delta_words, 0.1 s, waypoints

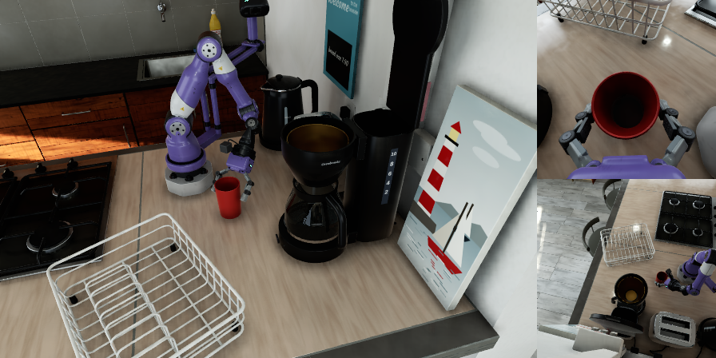R -134 630 779, -35 67 -66, -88 0 47, 82. Camera 688, -2 59 80, 100 4 0

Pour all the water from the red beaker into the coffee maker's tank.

R left 4 down 6 near 6 ccw 1 close 20
